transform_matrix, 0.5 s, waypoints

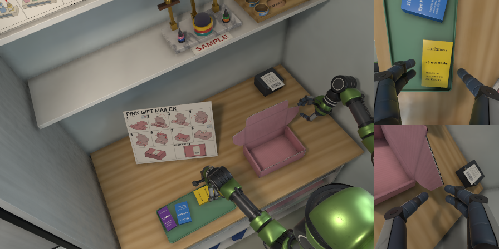R 637 -210 168, 60 31 -74, 77 -45 44, 32, tips 0 -25 145, 12 24 147, -12 24 146. L 540 349 67, 1 20 -98, 100 -6 0, 81, tips 0 50 145, 12 -49 147, -12 -49 146. Base. Camera 14 487 1411, 55 -13 -83, -42 -90 -14
right matrix: 0.199 0.773 0.602 0.637 0.837 -0.454 0.307 -0.210 0.510 0.443 -0.737 0.168; gripper: 0.032; thumb: 0.000 -0.025 0.145; index: 0.012 0.024 0.147; middle: -0.012 0.024 0.146
left matrix: 0.056 0.998 0.013 0.540 0.978 -0.057 0.202 0.349 0.203 0.001 -0.979 0.067; gripper: 0.081; thumb: 0.000 0.050 0.145; index: 0.012 -0.049 0.147; middle: -0.012 -0.049 0.146
base: 0.000 0.000 0.000

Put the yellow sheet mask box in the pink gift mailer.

right matrix: 0.199 0.773 0.602 0.637 0.837 -0.454 0.307 -0.210 0.510 0.442 -0.737 0.168; index: 0.012 0.024 0.146; middle: -0.012 0.023 0.146
left matrix: 0.047 0.999 0.010 0.538 0.978 -0.048 0.202 0.352 0.203 0.000 -0.979 0.027; gripper: 0.082; index: 0.012 -0.049 0.146; middle: -0.012 -0.048 0.146
